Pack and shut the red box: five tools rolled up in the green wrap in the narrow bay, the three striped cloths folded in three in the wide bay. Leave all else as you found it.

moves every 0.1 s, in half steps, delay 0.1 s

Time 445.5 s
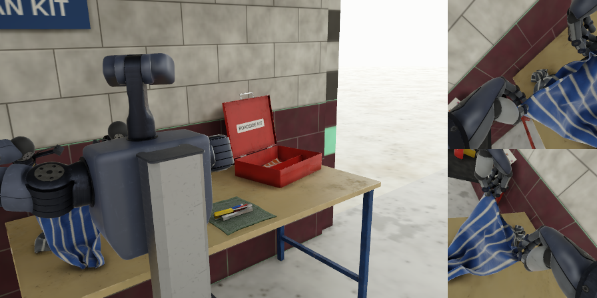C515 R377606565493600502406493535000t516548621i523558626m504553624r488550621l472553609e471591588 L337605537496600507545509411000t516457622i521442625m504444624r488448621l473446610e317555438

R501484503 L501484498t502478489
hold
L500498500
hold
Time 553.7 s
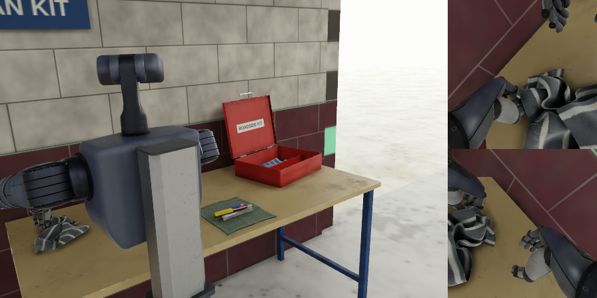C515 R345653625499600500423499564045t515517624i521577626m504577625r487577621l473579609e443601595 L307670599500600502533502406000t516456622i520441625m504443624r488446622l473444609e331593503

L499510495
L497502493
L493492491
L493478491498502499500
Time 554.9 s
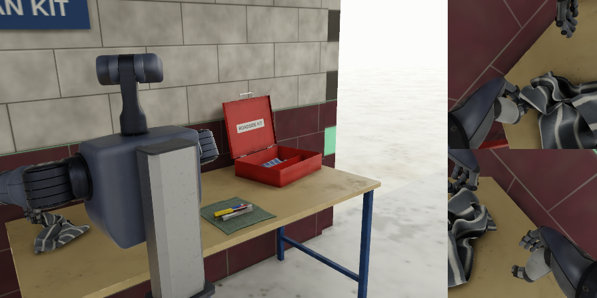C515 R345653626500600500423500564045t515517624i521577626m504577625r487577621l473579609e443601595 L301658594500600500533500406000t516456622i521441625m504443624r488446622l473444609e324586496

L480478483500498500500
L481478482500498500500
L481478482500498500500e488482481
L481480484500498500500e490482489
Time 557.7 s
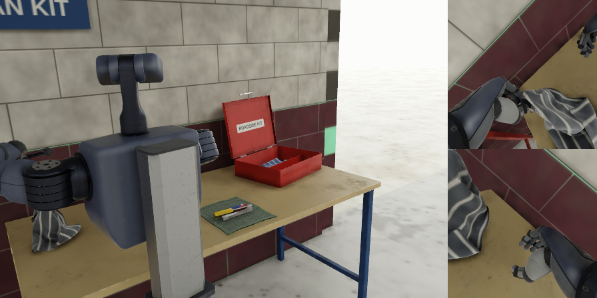C515 R356636619491599491425500566045t515517624i521577626m504577625r487577621l473579609e459599602 L307618583497600508540508409000t516456622i521441625m504443624r488446622l472445609e314563477

R517478491496502502500 L521456492503498502500
R517476491496502502500 L521456492
R515476490496502502500 L520456491503500502500e500478488
R513476489496500502500t500498500i500502500m500503500r500503500l500503500 L520456491504500500500e501474487
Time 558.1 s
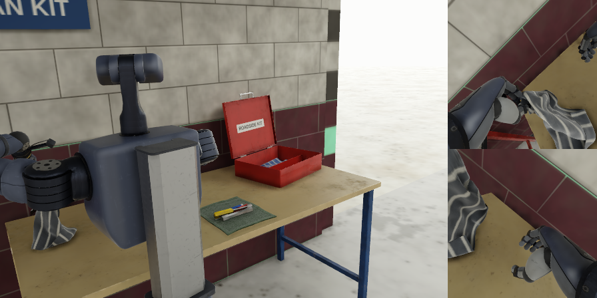C515 R360631617489599488426500567045t515517624i521577626m504577625r487577621l473579609e463598604 L311608581496599510540511409000t516456622i521441625m504443624r488446622l472445609e314559474

R513476489495500504500 L520458491504500500500
R515476490495502504500t500498500i500502500l500502500 L520458491503500502500
R514476488495502504500e518490506 L518456492503498502500
R514476488494502506500 L518456492503498502500
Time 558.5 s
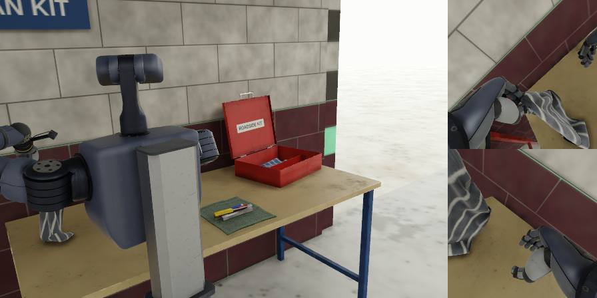C515 R363626614486598485427500568049t515515624i521579626m504579625r487580621l473582609e466597605 L316599579494599513540515410000t516456622i521441625m504443624r488446622l472445609e314555471

R512476488494500506500 L520456491503500502500
R512478488492500505500 L518456492
R512476488492502505500 L518456492504500500500
R513476487494502506500 L517456494
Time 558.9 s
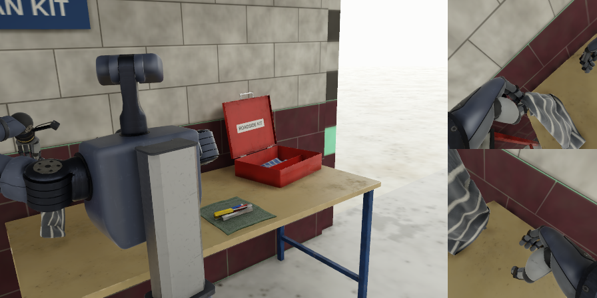C515 R365621611481596480427500568050t515515624i521579626m504580625r487580621l473582609e470596606 L319589578493598516541517410000t516456622i521441625m504443624r488446622l472445609e314551469

R513476487494502506500 L516454493503500502500
R512476488494502506500 L516454493503500502500e505476491
R510476487494500506500 L514454492505500503500e505478491
R511478486492500505500 L514456492e506480494
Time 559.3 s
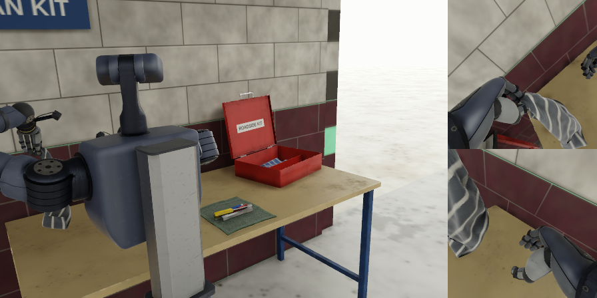C515 R367615609477594477428499570050t515515624i521579626m504580625r487580621l473582609e473595606 L323579577492598519541521411000t516456622i521441625m504443624r488446622l472445609e315547468

R511476486492502505500 L515456495503500502500e506480494
R512476488494502506500 L515454495504500500500
R512476488494500506500 L516454493504500500500
R510476487494500506500 L514454492503500502500
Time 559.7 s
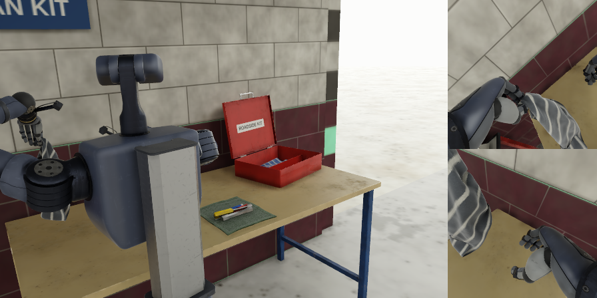C515 R370610605472592472429500570050t515515624i521579626m504580625r487580621l473582609e476595606 L326570575491597522540524412000t516456622i521441625m504443624r488446622l472445609e316543467

R511476486494502506500 L513454494503500502500
R510478487494502506500 L515454495505500503500
R509478489494500506500 L515460495
R511482490493500503500 L512466495503500502500
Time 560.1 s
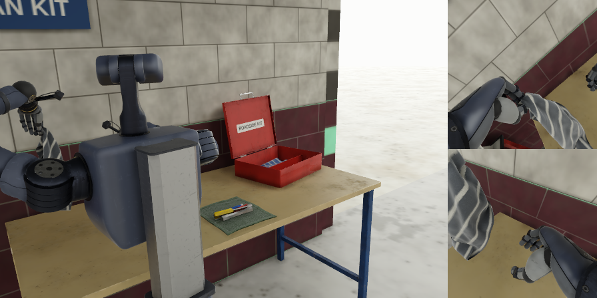C515 R372605603468589469429499571050t515515624i521579626m504580625r487580621l473582609e479594606 L329560574489596525540528413000t516456622i521441625m504443624r488446622l472445609e317539466

R508486491496500502500 L507472497
R503490495498500503500 L507482497
R501496498 L504492498
hold
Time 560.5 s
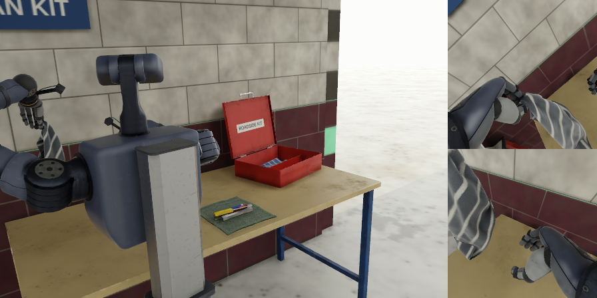C515 R373602601466588467430500571050t515515624i521579626m504580625r487580621l473582609e481594607 L331555573488596526540529413000t516456622i521441625m504443624r488446622l472445609e318537466

hold
hold
hold
hold
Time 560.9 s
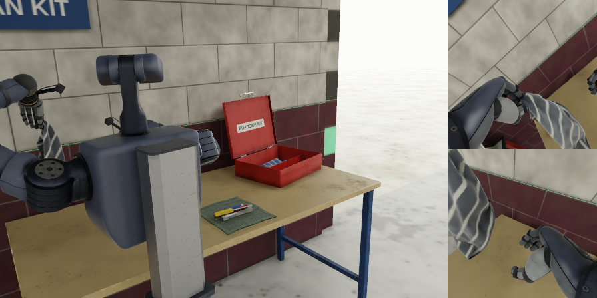C515 R373602601466588466429500571050t515515624i521579626m504580625r487580621l473582609e481594607 L331555573488596526540529413000t516456622i521441625m504443624r488446622l472445609e318537466

hold
hold
hold
hold
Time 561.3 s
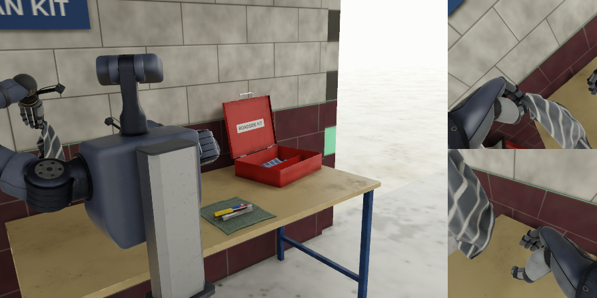C515 R373602601466588466429500571050t515515624i521579626m504580625r487580621l473582609e481594607 L331555573488596526540529413000t516456622i521441625m504443624r488446622l472445609e318537466

R501498498
L500498500
Le502494497
R500500500
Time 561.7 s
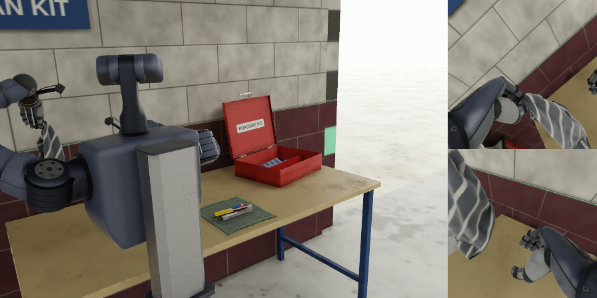C515 R373602601466588466429500571050t515515624i521579626m504580625r487580621l473582609e481594607 L331555573488596526540529413000t516456622i521441625m504443624r488446622l472445609e318537466

hold
hold
L500500500
hold
hold
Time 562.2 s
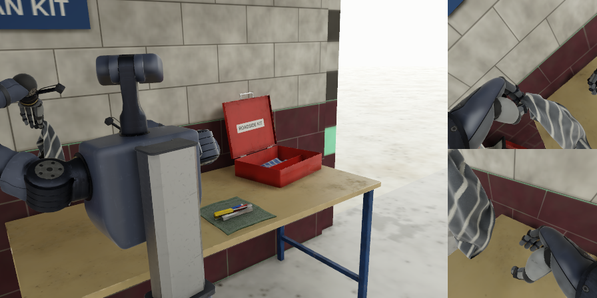C515 R373602601466588466429500571050t515515624i521579626m504580625r487580621l473582609e481594607 L331555573488596526540529413000t516456622i521441625m504443624r488446622l472445609e319536465

hold
hold
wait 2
R500498500497502501500 L500500500500506500500
R500494500496502502500 L499500497499514502500
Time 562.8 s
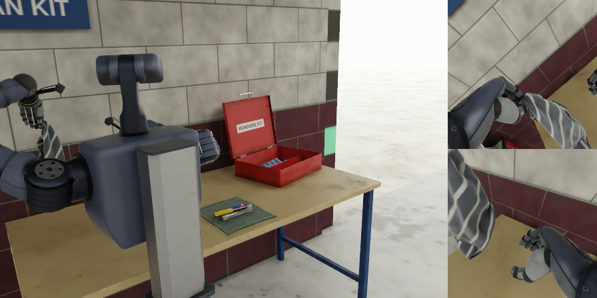C515 R373602601466588466429500571050t515515624i521579626m504580625r487580621l473582609e481594607 L331555573488596526540529413000t516456622i521441625m504443624r488446622l472445609e319536465

R502492501495500504500 L498498496497520501500
R502492501494500506500 L498498496496526500500
R502490501493502508500 L499500497496528500500
R502490501493502508500 L499500497496526500500t502478489
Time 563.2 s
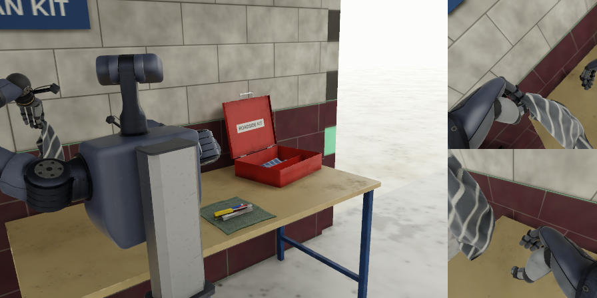C515 R373601601463585463430500571050t515515624i521579626m504580625r487580621l473582609e482594606 L330554573492596526527527407000t516456622i521441625m504443624r488446622l472445609e317538464

R502490501494502506500 L499500497496526500500
R502492501494500506500 L499500497496526502500
R500492500493500508500 L498500499496526502500
R500490500493502508500 L498498499496528500500
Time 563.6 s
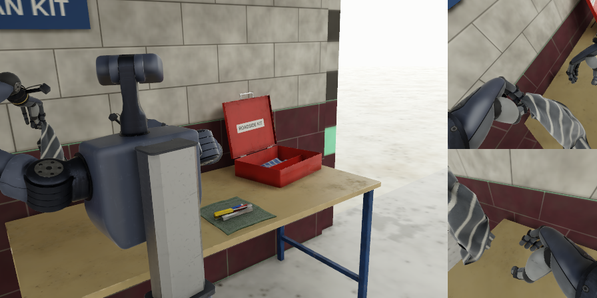C515 R373599601458582460431500572050t515515624i521579626m504580625r487580621l473582609e483595606 L330555572496597524507524403000t517456622i521441625m504443624r488446622l472445609e316542464

R502490501494502506500 L499500497496528500500e499506509
R502492501494500506500e512496500 L499500497495526501500
R502490501494500506500 L499498497495526501500
R502490501493502508500 L499500497496528500500
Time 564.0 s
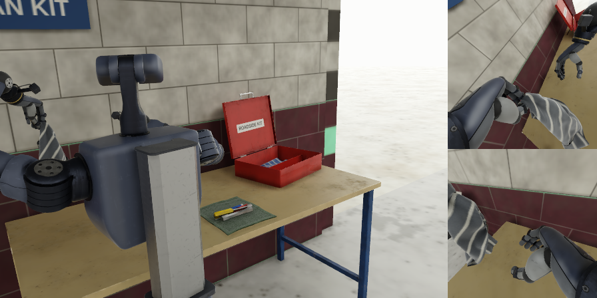C515 R373597601454577456431500573050t515515624i521579626m504580625r487580621l473582609e485595606 L330554572500598521487521403000t517456622i521441625m504443624r488446622l472445609e316543466

R502492501493502508500 L499500497496528500500
R500492500494502506500 L498500499495526501500
R500490500494500506500 L498498499495526501500
R501490498493500508500 L499500497496526500500
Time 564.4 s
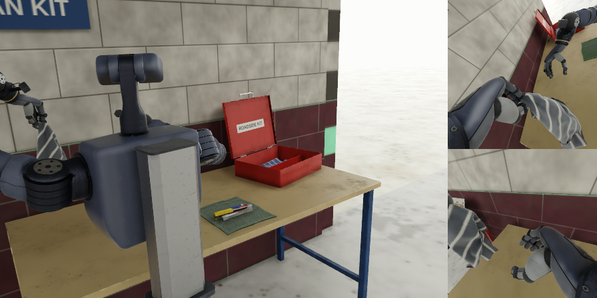C515 R373594601450573454432500574050t515515624i521579626m504580625r487580621l473582609e487596605 L330554571503598517467517407000t517456622i521441625m504443624r488446622l472445609e316545470

R503492499493502508500 L501500498496526500500
R502492501494502506500 L499500497496526502500
R502490501494500506500 L499500497496528502500
R502490501494500506500 L499500497495526501500
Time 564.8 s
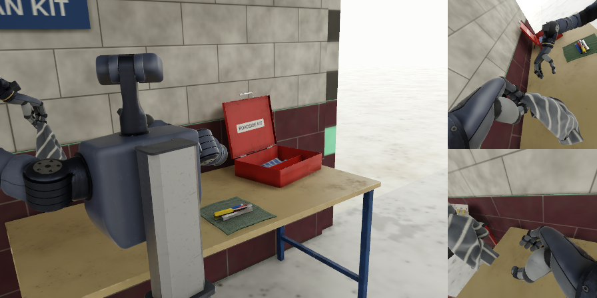C515 R373592601446568451433500574050t515515624i521579626m504580625r487580621l473582609e488597605 L330554571506599513449514415000t517456622i521441625m504443624r488446622l472445609e317547476

R500492500496502507500 L500500500495524501500
R500494500496502507500 L500500500496520500500
R502496501 L501500498497516501500
R500496500497500501500 L501498498497510501500
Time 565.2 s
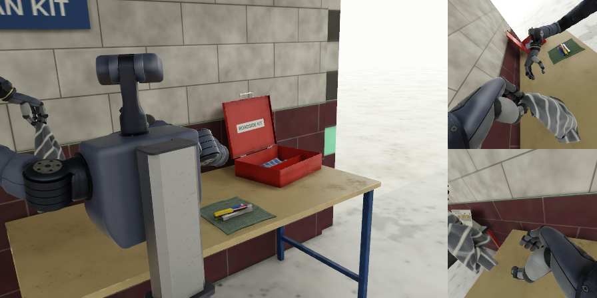C515 R373590601442563449433500575050t515515624i521579626m504580625r487580621l473582609e489598604 L330555570507599508435511425000t517456622i521441625m504443624r488446622l472445609e319547482

L498498499498506499500
R501500498499500502500 L498500499500502500500
R501500498 L500500500
hold
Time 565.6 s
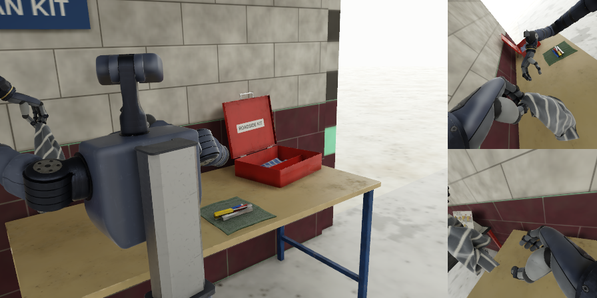C515 R373590601442562448433500575050t515515624i521579626m504580625r487580621l473582609e490598604 L330555570508599507430510429000t517456622i521441625m504443624r488446622l472445609e320546484

hold
hold
hold
hold
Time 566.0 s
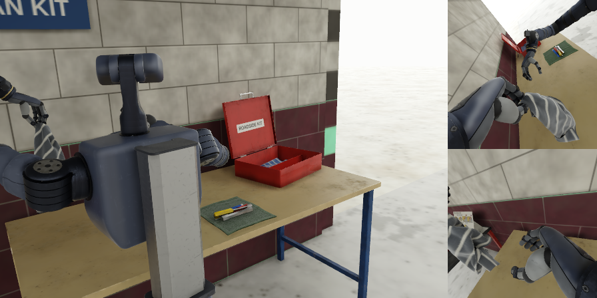C515 R373590601441562448433500575050t515515624i521579626m504580625r487580621l473582609e490598604 L330554570507599507431510429000t517456622i521441625m504443624r488446622l472445609e320546484

hold
hold
hold
hold
hold
